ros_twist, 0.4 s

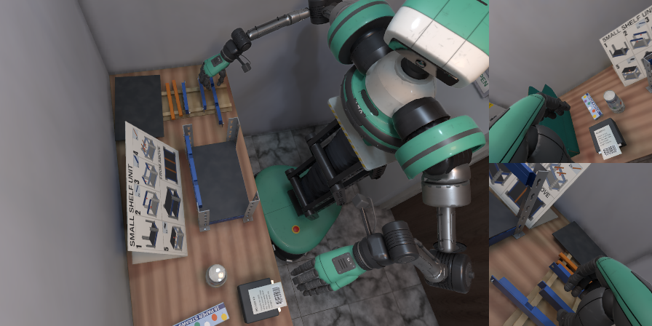R 383 -425 153, 1 0 -100, 100 3 1, 27, tips 15 26 124, 21 68 126, 4 67 125, -12 68 122, -28 70 109. L 397 346 435, 0 0 -100, -100 0 0, 96, tips 15 12 123, 21 -106 124, 4 -106 125, -13 -107 122, -28 -104 102. Base. Camera 671 336 1228, -24 -34 -91, -93 36 10

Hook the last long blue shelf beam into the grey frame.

right_twist: {linear: {x: -0.024, y: -0.042, z: -0.148}, angular: {x: 0.01, y: -0.03, z: 0.00}}
right_gripper: {position: 0.027}
right_thumb: {thumb_x: 0.000, thumb_y: 0.000, thumb_z: 0.000}
right_index: {index_x: 0.000, index_y: 0.000, index_z: 0.000}
right_middle: {middle_x: 0.000, middle_y: 0.000, middle_z: 0.000}
right_ring: {ring_x: 0.000, ring_y: 0.000, ring_z: 0.000}
right_little: {little_x: 0.000, little_y: 0.000, little_z: 0.000}
left_twist: {linear: {x: 0.000, y: 0.000, z: 0.000}, angular: {x: 0.00, y: 0.00, z: 0.00}}
left_gripper: {position: 0.096}
left_thumb: {thumb_x: 0.000, thumb_y: 0.000, thumb_z: 0.000}
left_index: {index_x: 0.000, index_y: 0.000, index_z: 0.000}
left_middle: {middle_x: 0.000, middle_y: 0.000, middle_z: 0.000}
left_ring: {ring_x: 0.000, ring_y: 0.000, ring_z: 0.000}
left_little: {little_x: 0.000, little_y: 0.000, little_z: 0.000}
cmd_vel: {linear: {x: 0.000, y: 0.000}, angular: {z: 0.000}}
